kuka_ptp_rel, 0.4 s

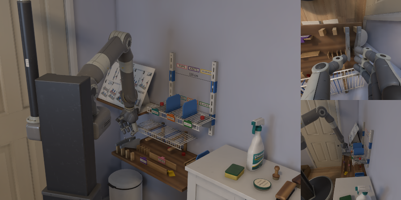R joints 10 62 7 98 2 6 -67, 672 -16 150, 28 9 -96, 56 79 23, 19, tips 0 -22 176, 30 20 178, 0 20 178, -30 20 178. Torso joints 930. Base. Camera -1366 -697 1131, 91 25 -34, 26 -97 0

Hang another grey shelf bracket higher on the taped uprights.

PTP_REL {A1 5.24, A2 6.34, A3 4.84, A4 -7.28, A5 -5.92, A6 5.00, A7 -7.70}
GRIP(18.9)
